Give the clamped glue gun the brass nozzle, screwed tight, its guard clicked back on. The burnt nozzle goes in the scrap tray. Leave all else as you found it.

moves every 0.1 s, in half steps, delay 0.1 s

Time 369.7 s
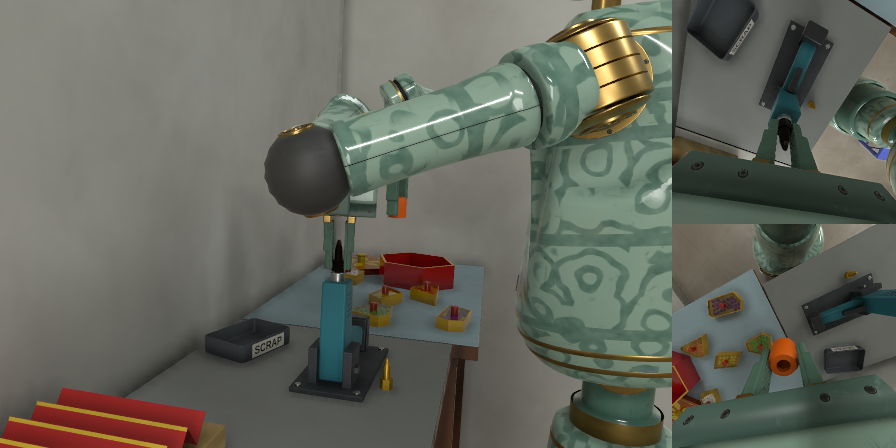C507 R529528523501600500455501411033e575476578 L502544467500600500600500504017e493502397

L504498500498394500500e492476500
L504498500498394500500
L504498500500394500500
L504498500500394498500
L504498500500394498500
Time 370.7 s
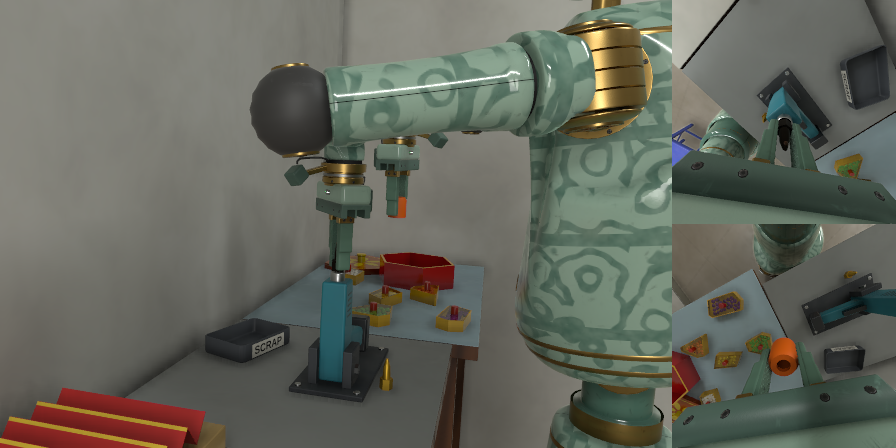C507 R529528523501600500455501411033e575476578 L502543468499600500453500588017e489488398

L502498502502394500500
L502498500502394500500
L502498500502394500500
L502498500502394500500
L502498500502394500500
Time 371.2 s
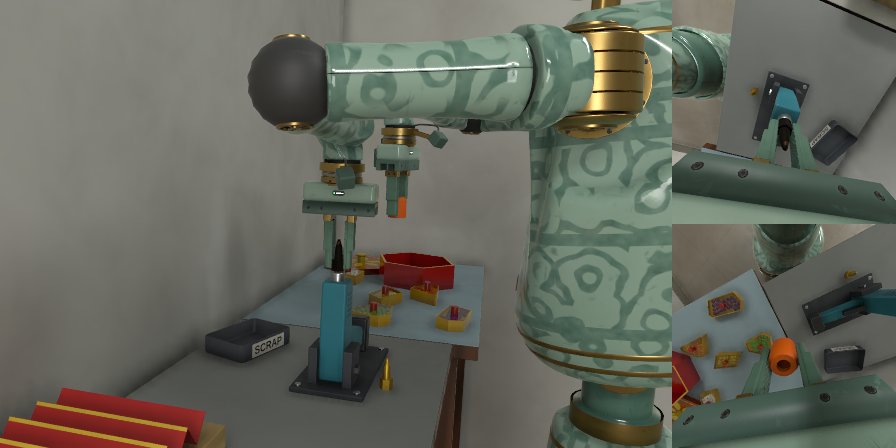C507 R529528523501600500455501411033e575476578 L502543468500600499400500507017e488481399

L502498500502394500500
L502498500502394502500e500484502
L502498500502394502500
L502498498502392502500
L502498498502392502500
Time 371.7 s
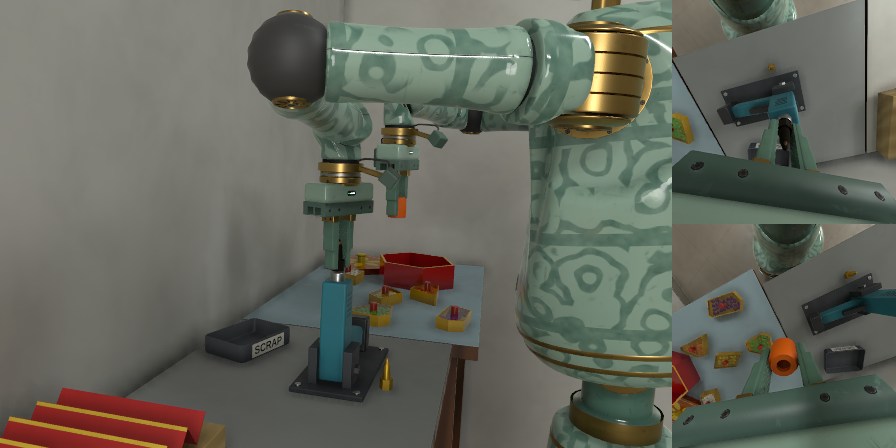C507 R529528523501600500455501411033e575476578 L502543468501600499433500426017e488475399

L504498498502394502500
L504498498500394502500
L504498498500398502500
L504498498500414502500
L504498498500432502500
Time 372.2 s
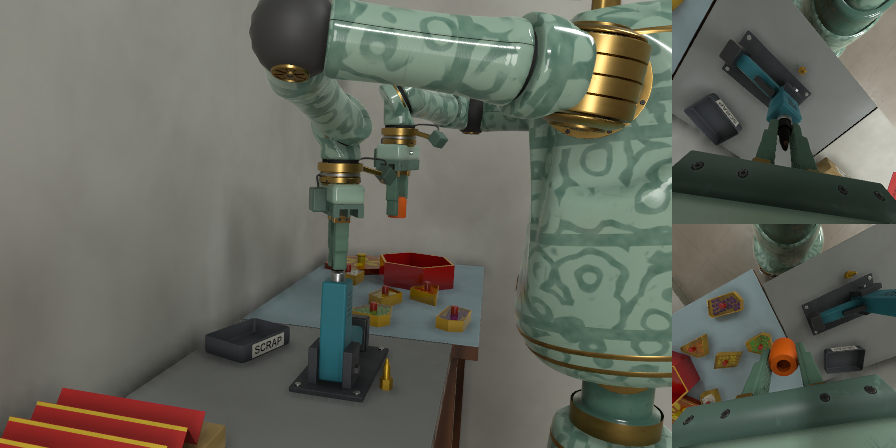C507 R529528523501600500455501411033e575476578 L502543468501600500534500406017e488468400

L506498500500440502500
L506498500500454502513e508446520
L504498500500476502500
hold
hold
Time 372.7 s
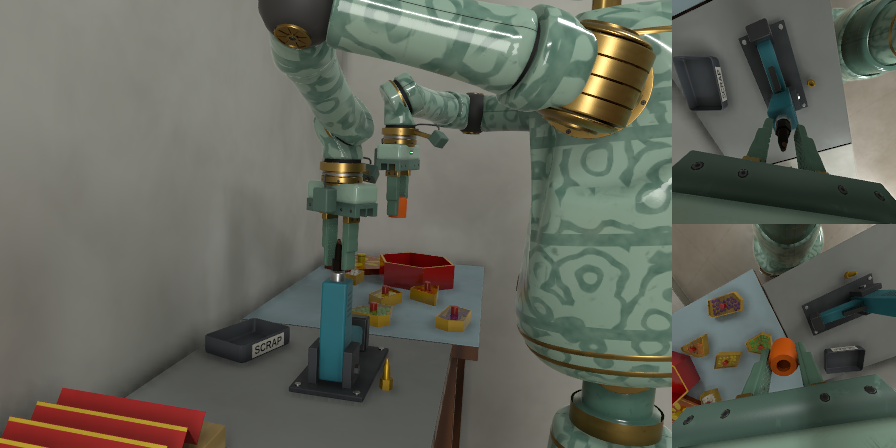C507 R529528523501600500455501411033e575476578 L502543468500600500569500427030e490459403

hold
hold
L502498500
hold
hold
L500498500500544500500
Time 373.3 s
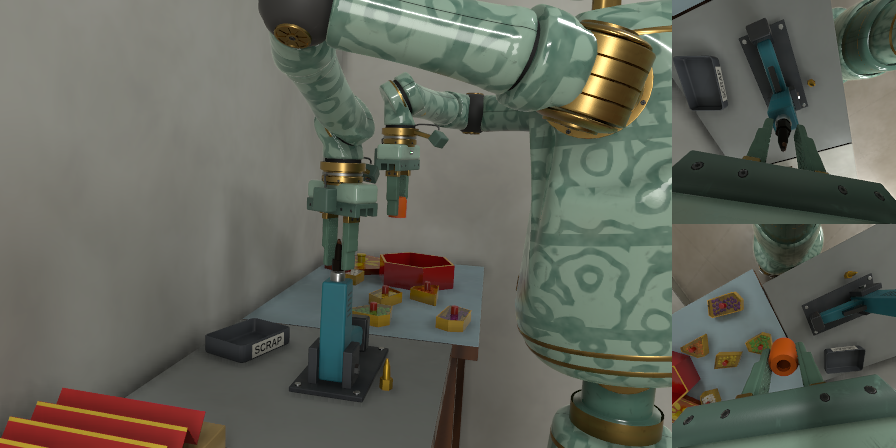C507 R529528523501600500455501411033e575476578 L502543468500600500568500427030e490459403

L500498500500588500500
L500500500500602500500
L502500500498604500500
L502498500498606500500
L500498500500604500500
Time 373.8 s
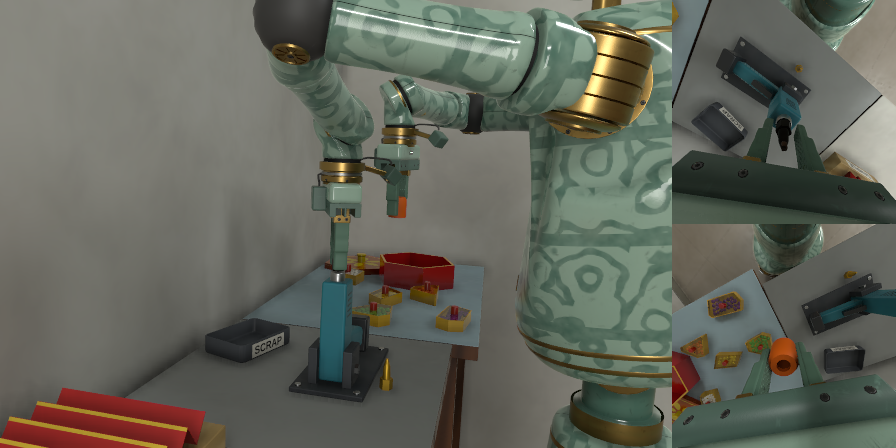C507 R529528523501600500455501411033e575476578 L502543468500600500503500400030e489464402

L500500498500604500500
L502500498500604500500
L502500500500604500500
L500500500500604500500
L500500500500604500500
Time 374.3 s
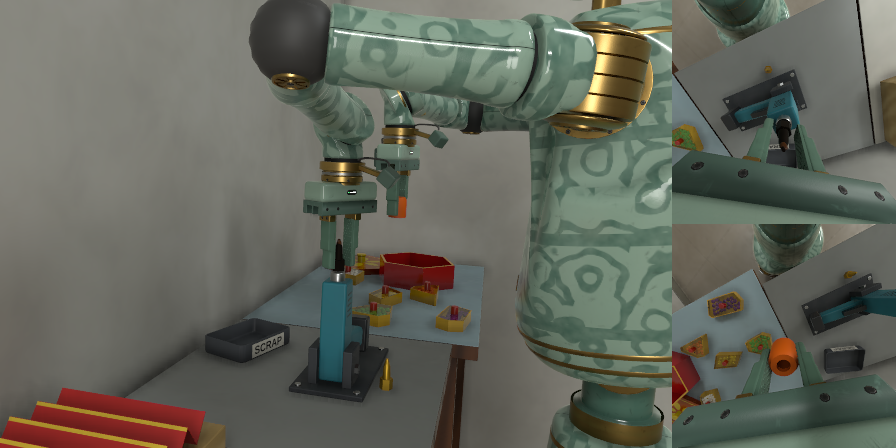C507 R529528523501600500455501411033e575476578 L502543468500600500418500443030e488471399

L500498500500604502500
L502498500500606502500
L502500498498604500500
L500500498498604500500
L500500500500604500500
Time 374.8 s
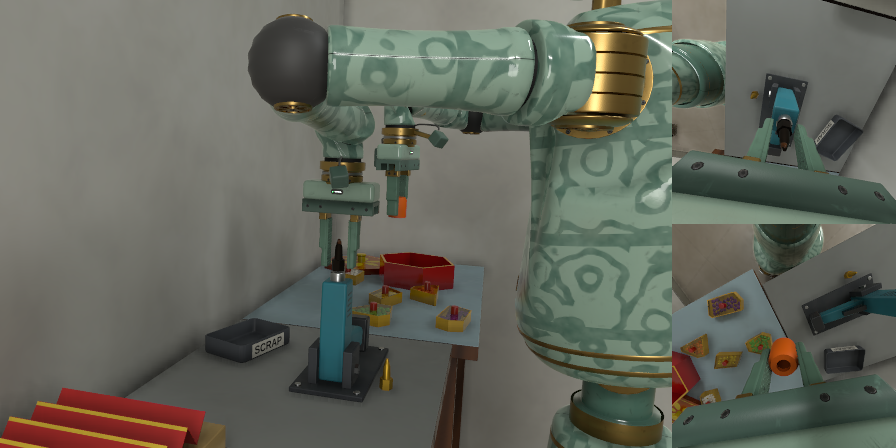C507 R529528523501600500455501411033e575476578 L502543468500600500404500528030e488477398

L500500500500604500500
L500500500500604500500
L502500498500604500500
L502500498500604500500
L500498500500604500500
